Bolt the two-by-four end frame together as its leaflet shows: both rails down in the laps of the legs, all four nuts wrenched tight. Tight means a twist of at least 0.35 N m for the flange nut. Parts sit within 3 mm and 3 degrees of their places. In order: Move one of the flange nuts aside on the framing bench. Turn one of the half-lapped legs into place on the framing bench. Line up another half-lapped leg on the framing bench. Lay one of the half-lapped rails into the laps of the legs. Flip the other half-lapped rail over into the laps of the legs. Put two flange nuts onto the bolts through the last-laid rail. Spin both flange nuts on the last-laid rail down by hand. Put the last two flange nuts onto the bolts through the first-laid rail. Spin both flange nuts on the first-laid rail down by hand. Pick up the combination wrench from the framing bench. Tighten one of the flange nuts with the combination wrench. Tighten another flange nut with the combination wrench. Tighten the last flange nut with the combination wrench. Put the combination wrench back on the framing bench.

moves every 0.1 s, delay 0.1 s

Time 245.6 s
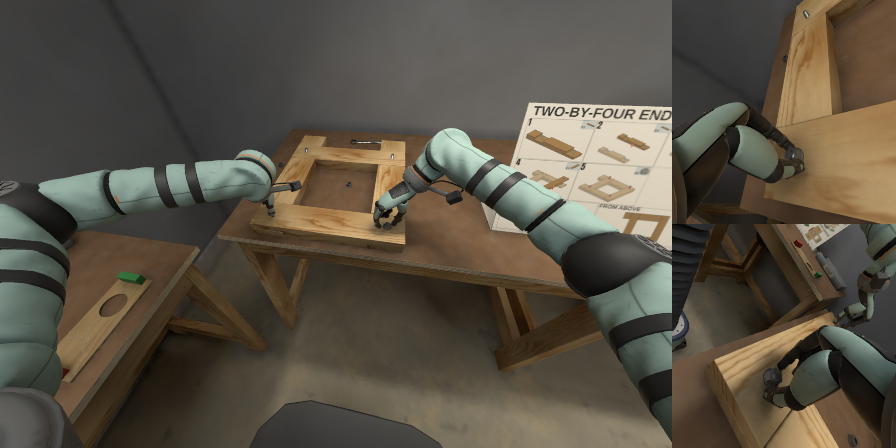C547 R529604340499600500401499485014t511521604i513558605m505536562e585564282 L453604356500600502541501409007t513476605i513452606m506462553e398549297

hold
Rt501499500
hold
hold
Rt502498500
hold
hold
hold
Rt503498501
hold
hold
Rt503498501
hold
hold
Rt504498500
hold
hold
hold
Rt503498501
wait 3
Rt502498500 Lt502487496i502514495
hold
hold
R501501499500508499500 L501503498499507500500
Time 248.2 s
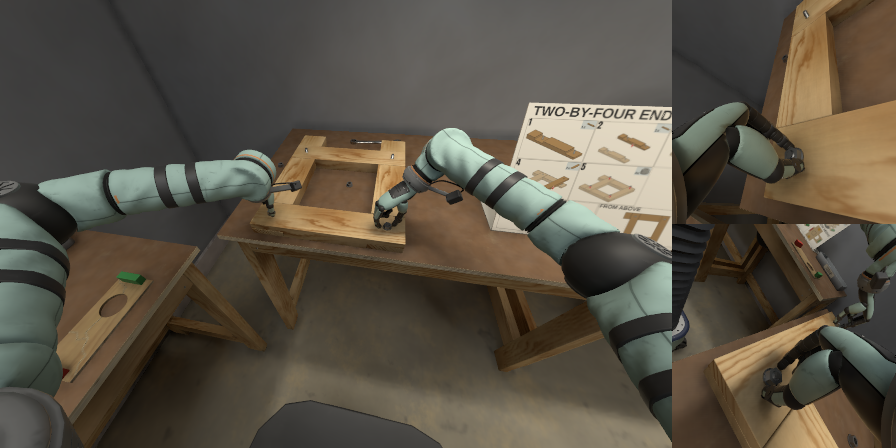C547 R529604340499600501401499485014t513520604i513558605m505536562e585564282 L453604356500600502541501409006t513476604i513452606m506462553e398549297

R501501499500521499500 L501503498499520500500
R502501499500530500500 L501503498499529500500e484500487
R502501499500533501500t501500500 L502502498499532501500
R502501499500533501500 L501502498499532501500
R501501499500533500500t500501501 L501502498499532500500
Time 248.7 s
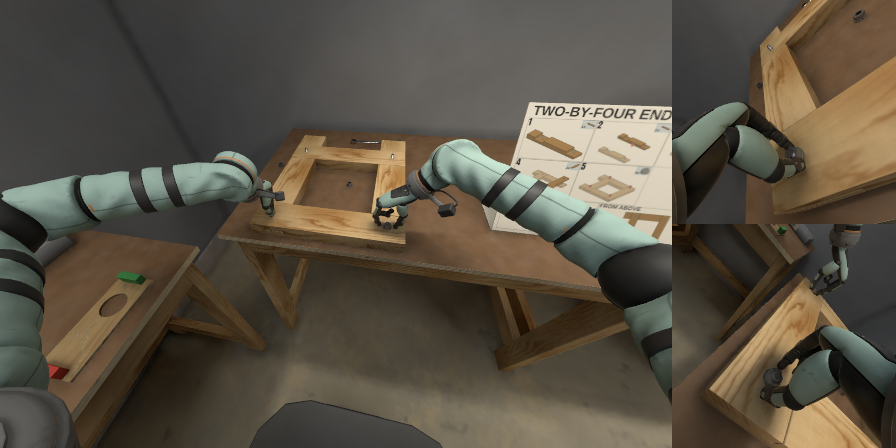C547 R529604340500600501405500530016t513519604i513558605m505536562e594564278 L453604356499600501499501400006t515476604i513451606m506462553e392548292

R501501499500533500500 L501502498499532500500
R501501499500533501500 L500502498499532500500
R500501498500533501500t503501500 L500502498500532500500t499488496
R500502498500533501500 L500502498500532500500
R500502498501534501500t505500500 L499502499499532500500
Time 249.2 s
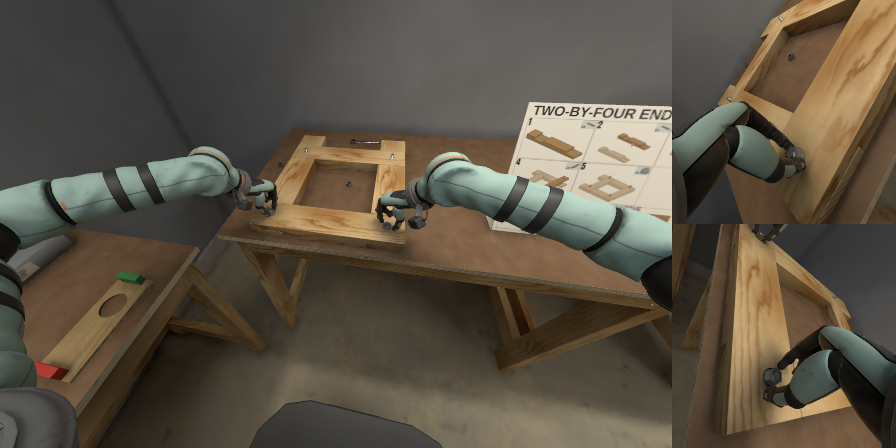C547 R530604340500600500440500580014t511520605i513558605m505536562e601559275 L453604356500600501443501418006t515476604i513451606m506462553e387548287

R499501498501534501500t505500500 L499502499499532500500
R499501499500533500500 L499502499500532500500
R499501499500533500500 L499502499500532500500
R498501499501533500500t504499500 L499502500500532500500t498488497
R499501499501534500500 L499502500499533501500
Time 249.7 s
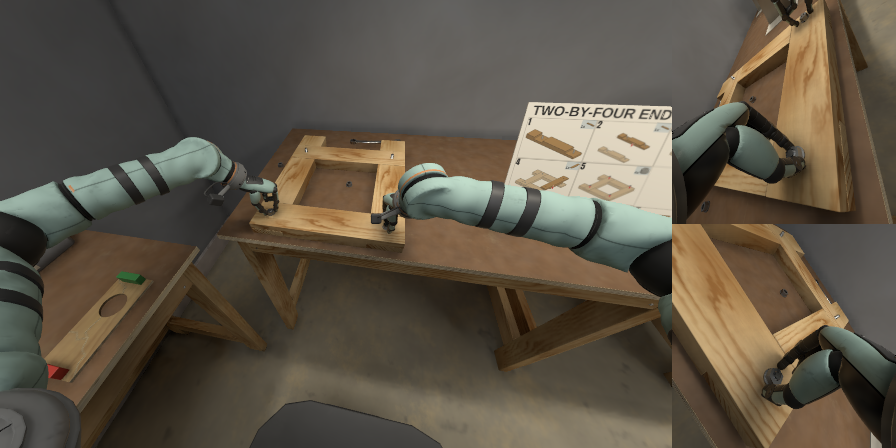C547 R530604340500600500498500600013t514521605i513558605m505536562e596555278 L453604356500600501406501465006t515475604i513451606m506462553e389553289

R500501499501534500500t502499500 L499502500499533501500
R499501500501533500500 L499503500500532500500t497489497i503515495
R499501500500525499500t500499500i499501501 L499503500500525500500
R499501500500512499500 L498502500500512501500
R500501500t499500500
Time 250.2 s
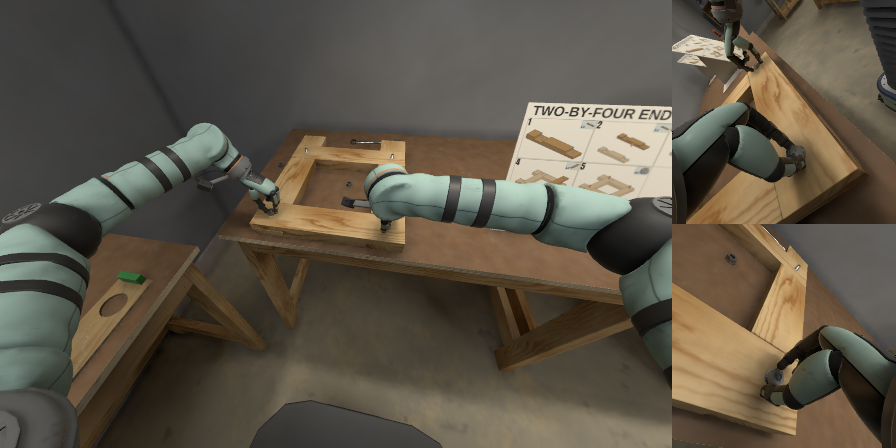C547 R529604340500600500549500587014t515520604i513558605m505536562e585552284 L454604356501600500401501516006t516475604i514450607m506462553e399558297

R501501499t498500500 Lt496490497
L499503500
Ri499502500
hold
hold
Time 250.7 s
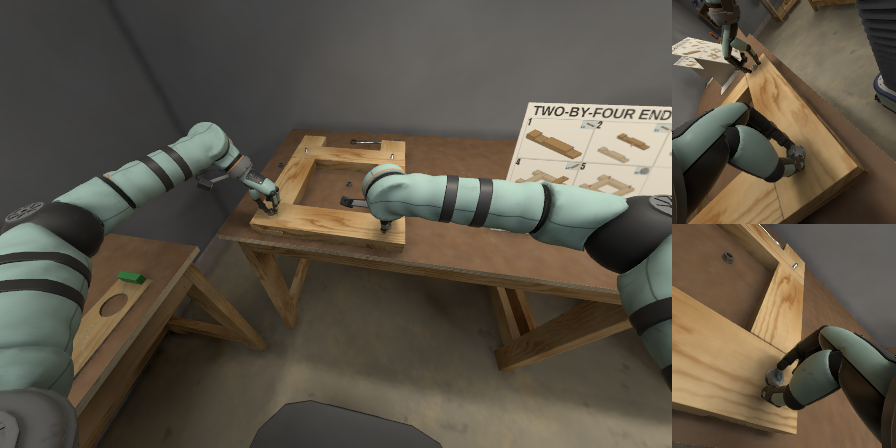C547 R530604340500600500550500587014t513520604i513558605m505536562e584551285 L453604356500600500401500517006t514475604i514450607m506462553e399558298

R500499500500500500500 L500499500500500500500
hold
hold
hold
R500499499500500500500i500502500 L500498499500500500500
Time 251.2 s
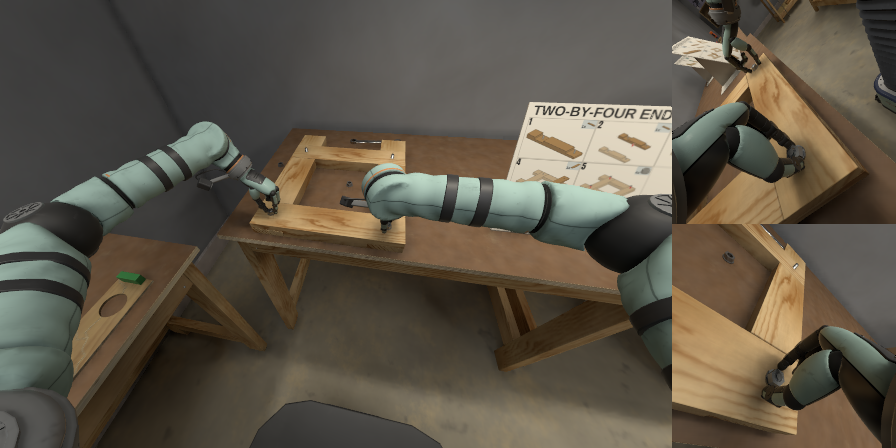C547 R529604340500600500550500587015t513520604i512558605m505536562e584551284 L454603356500600500401500516006t514475604i515450607m506462553e399558297

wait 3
Lt499490497i501514495
Lt499496499i500506498
Ri501500500 Lt500501500i500499500
Lt500501500
Lt500502500i500499500
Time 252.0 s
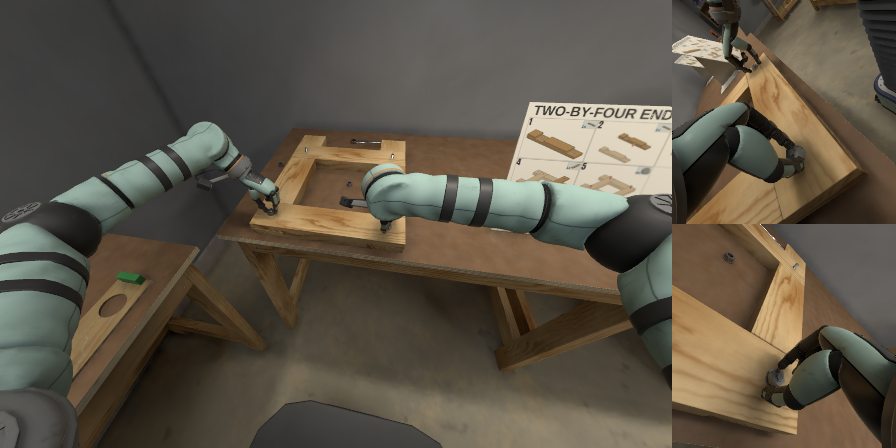C547 R529604340500600500550500587015t513520604i513559605m505536562e584551284 L453603355500600500401500516008t513476604i514448607m506462553e399558297

L501499499t500502500i500499500
Rt500501500 Lt500504500i500497499
Ri500499501 Lt500507500i499490498m500501504
Lt500504500m500500505
Ri499499500 Lt500501500i499495499m500500505
R501499499 Lt500498500i499500500m500500505
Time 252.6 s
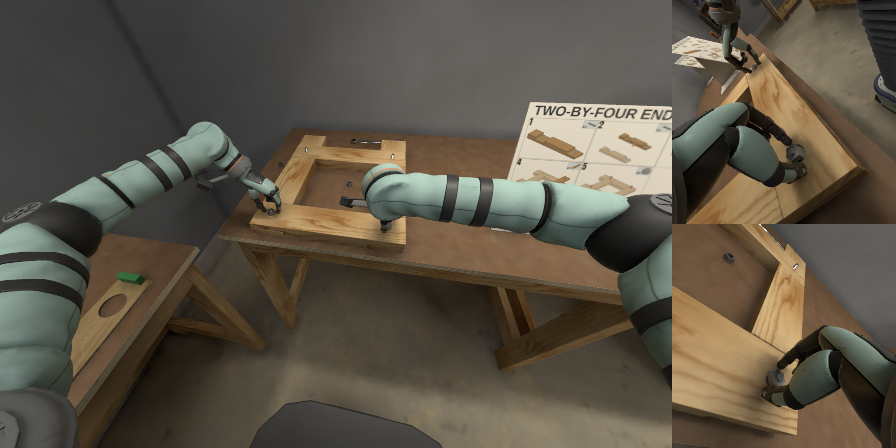C547 R529604340500600500550500587015t513520604i513559606m505536562e584551284 L453603355500600500401500516016t513481604i514442606m506463555e399558297

R501499499500486501500 L501499499500487500500i499502500m500501504
R502499499500466501500 L499500499500467501500m500501504
R502499498500455500500 L499499498501456501500
R501499498501451500500 L500499498501454500500t500496499i500504499
R501499500501450501500 L500499499500453499500t500492498i501508498m500500498
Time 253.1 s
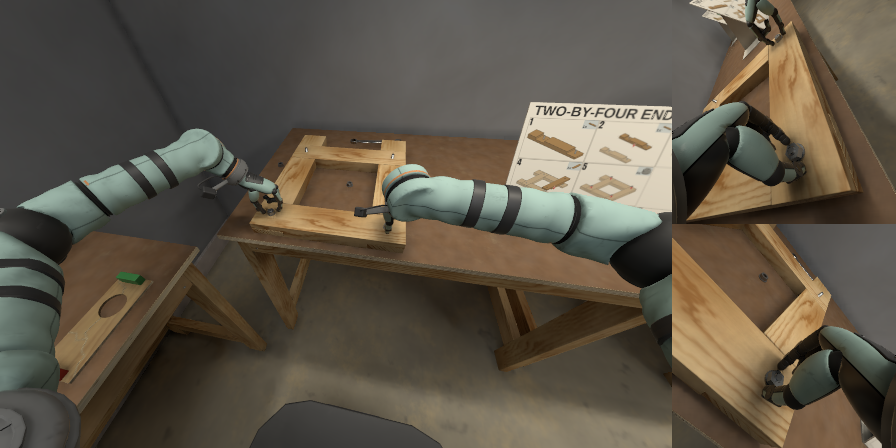C547 R530604340500600500509500600014t513520604i512558605m505536562e593555280 L453604356499600500403499475015t513480604i513441605m506464562e391555291

R501500501500451501500 L501499499500453499500t501489498i502511498m500500497
R501500500500451501500 L501499499501453499500t500503501i500497501m499500501
R501499499500451501500 L501499499501453499500t500506502
R501499499500451500500 L502499499500453499500t500507501i498492501m500500502
R500499500500451501500i501500500 L501499499500453500500i499496501
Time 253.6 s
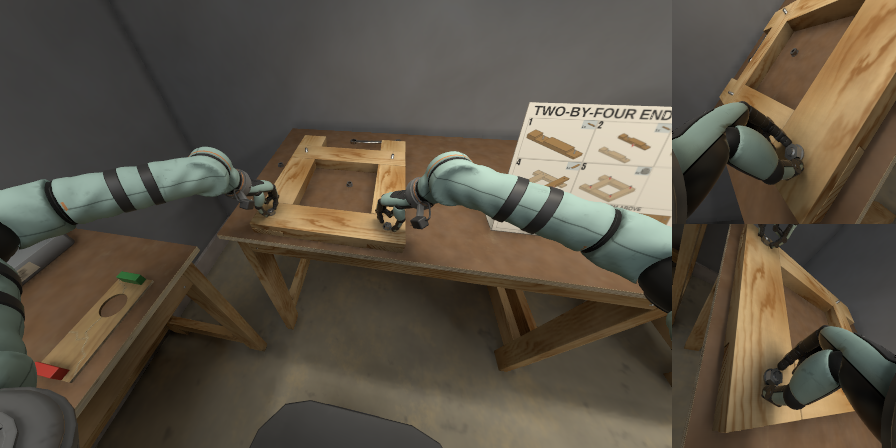C547 R530604340501600500432501573014t513520604i512558605m505536562e600560275 L453604356500600500452499412009t512476604i514445605m505464561e387548287

R499500500500451501500 L500501500500453501500t501504500
R499501499501452500500 L500502500500453501500t501502500
R499501498500466500500 L500502499500467501500t500499500
R499501499500486500500i500501500 L499502499500487501500t500498500
Rt498499500 Li499498500
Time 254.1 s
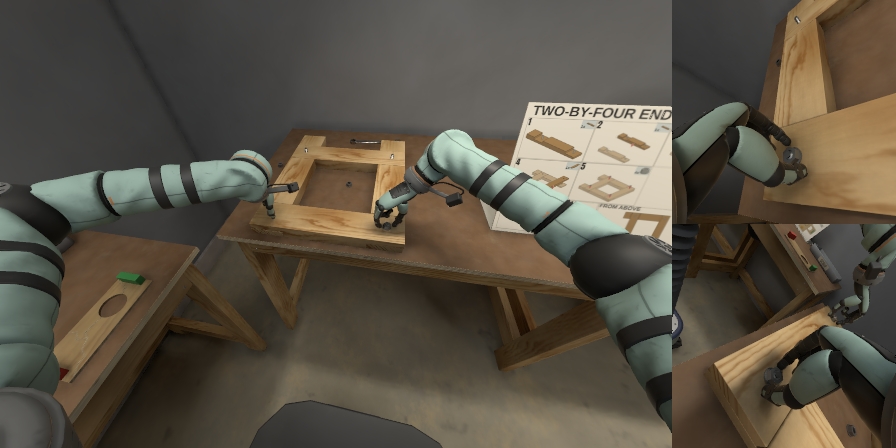C547 R529604340499600500401499488013t514521604i513558605m505536562e586564282 L453604356501600501539500408016t513482605i513442605m505464562e397549296

L499502499499499501500t500498500
Rt497499500 L499502499
Lt500498500i499499500
Rt497500500i499500500 Li499500500
Rt498504500i499496500 Lt500494500i500504500
Rt499504500 Li500505500
Rt499505500i500495500
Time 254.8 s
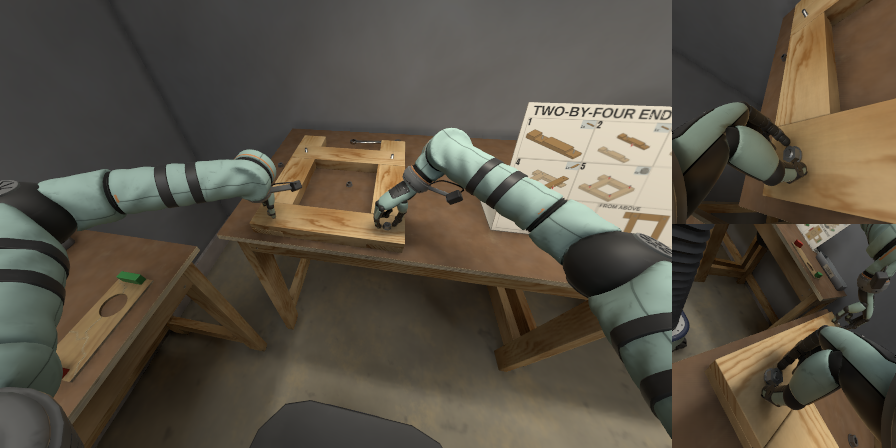C547 R529604340499600501401499485014t514521604i513558605m505536562e585564282 L453604356501600501542500409015t513481605i512441605m506464562e398549297

Rt500505500i501495500 Lt499493499i500506500
Ri501495500 Li500505500
Rt499506500i500498500 Lt500493499i501505500
Rt499507500i500500499 Lt500499500i500501500
Rt499507499 Lt500495498i501505498m500500499
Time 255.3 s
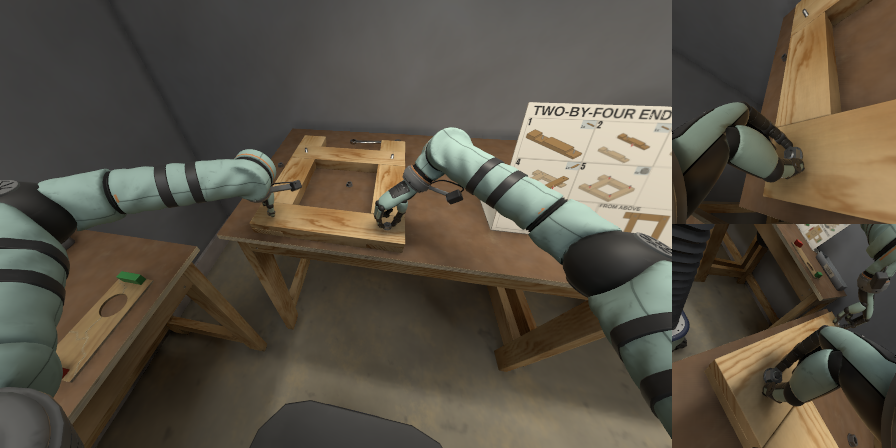C547 R529604340499600501401499485008t513524605i513553606m505536562e585564282 L453604356500600501542501409007t513476605i513448606m506464562e398549297

Lt501490497i502509497m500500498
Rt500507498i501495499 Lt501488496i502512496m500500497
Rt500509497i501491498m500500498
Rt500509497m500500497 Lm500500497
R500502499500510500500t500511497i501491498 L500502499500510500500t501489497
R500502499500524500500t501512497m500500497 L500502499500523500500m500500497e489500491
R501502499500531500500t502513496i502490497 L500502499499530501500
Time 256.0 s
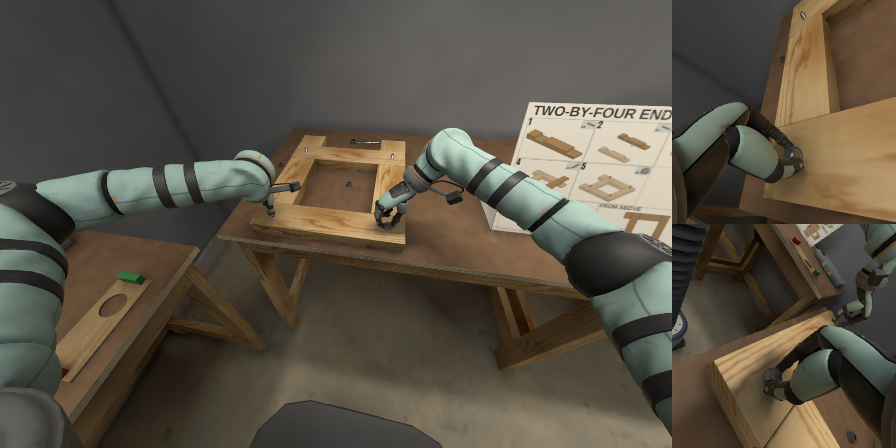C547 R529604340499600501401499487005t513526605i513551605m505536560e587564282 L453604356500600501540501408005t513475604i513450605m506464559e397549296

R501502500500533500500t504514496m500500497 L500501499499531501500
R501502500500533500500 L500501499500532500500t499489497m500500497
R501501499500533500500 L500501499500532500500
R500501499500533501500m500500497 L500501499500532500500
R500501499500533501500 L500501500500532500500
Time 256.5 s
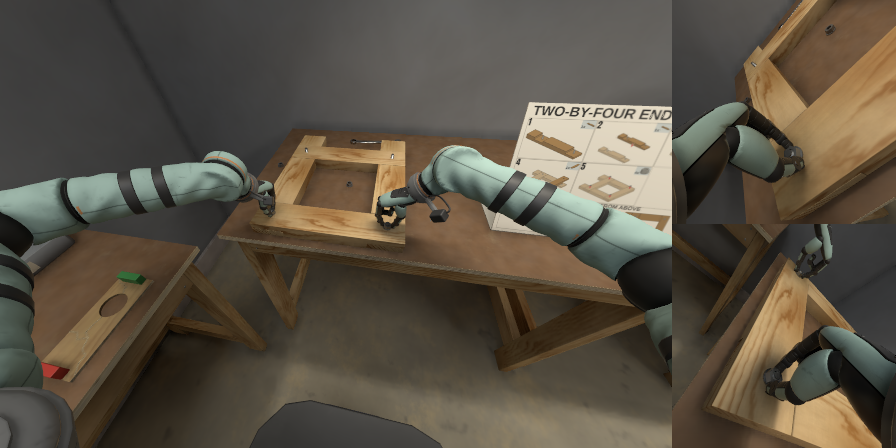C547 R530604341500600500413500549004t511526605i514551605m506536556e599562276 L453604356500600501479501402005t514474604i513450605m506463554e389548289

R500501499500533500500 L499501500500531500500m500499499
R500501499500533500500t506514496m500501499 L499501500500531500500
R500501499501532501500 L499501500500532500500
R500501499501532501500 L499501500500532500500
R499501499500533500500 L499501501500531500500
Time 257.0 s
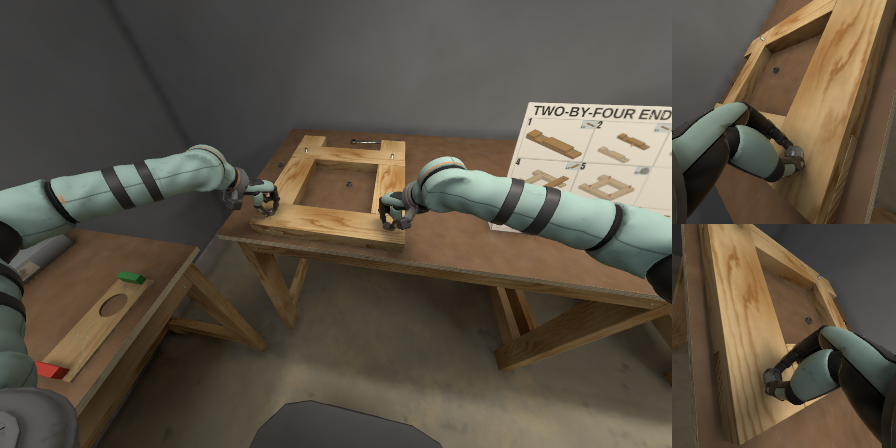C547 R530604341500600500458500591005t512526605i514551605m506537553e600556276 L453604356500600500427500431005t515474604i513450605m506463553e387549287

R499501499500533500500 L499501501500531500500
R499501499501533500500 L499501500501532500500
R498501500501533500500 L499501500501532500500
R498501500500533500500 L499501501500531501500t496490497
R499501500500532500500t507514496i500490497 L500502501500531501500
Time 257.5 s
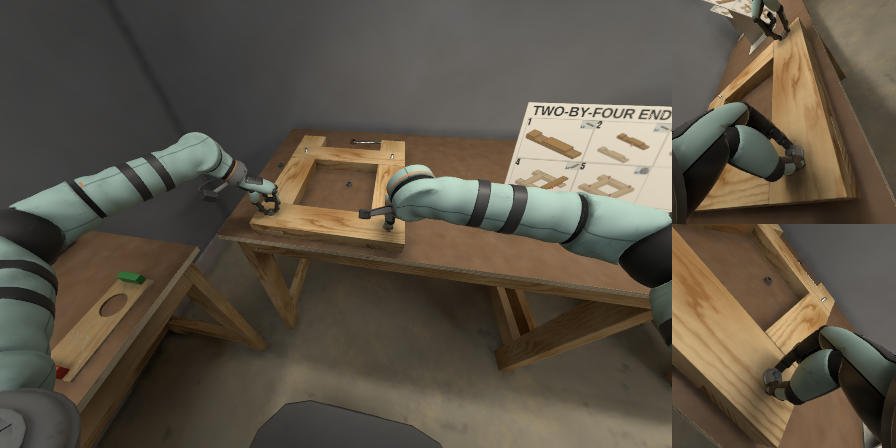C547 R530604340500600500518500598005t511526605i514551605m506537553e591553281 L453604356500600501401501484005t516474604i513449605m506463553e392556292

R499501500501523500500 L500502501500523500500
hold
hold
R500499500500500500500 L500499500500500500500
hold
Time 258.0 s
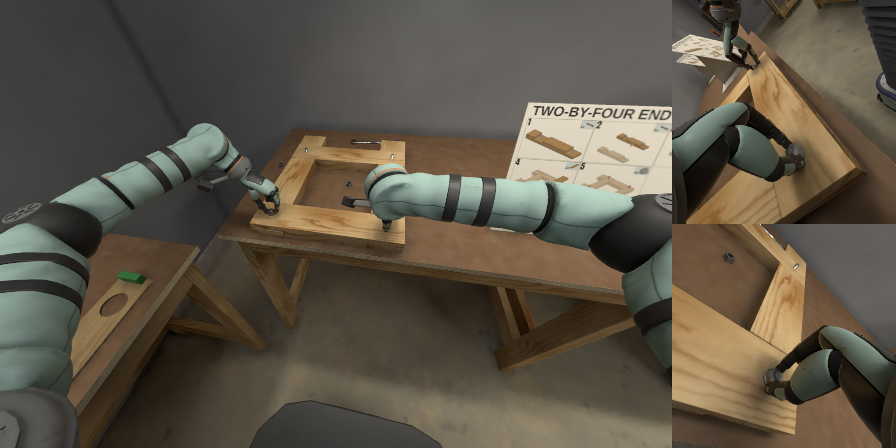C547 R530604340499600500549500587005t512526605i513551605m506537553e584551285 L453604356501600500401500515005t516474604i513449605m506463553e399558298

hold
hold
Lt495490497i502512496
R500499499500500500500 L500499499500500500500
hold
